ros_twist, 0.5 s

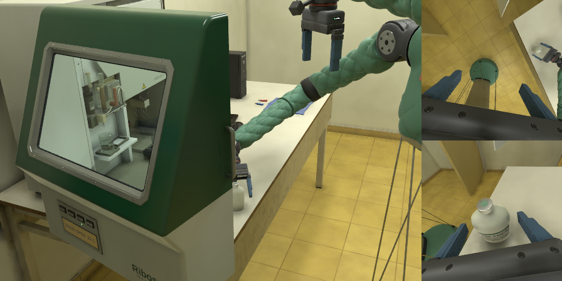R 618 -392 56, 22 82 -54, 97 -26 -1, 94. L 543 -20 626, 0 0 -100, 0 -100 0, 110. Camera 1130 858 879, -29 -87 -41, -94 34 -4

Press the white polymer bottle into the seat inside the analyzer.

right_twist: {linear: {x: 0.007, y: 0.023, z: -0.019}, angular: {x: 0.06, y: -0.02, z: 0.01}}
right_gripper: {position: 0.094}
left_twist: {linear: {x: 0.000, y: 0.000, z: 0.000}, angular: {x: 0.00, y: 0.00, z: 0.00}}
left_gripper: {position: 0.110}
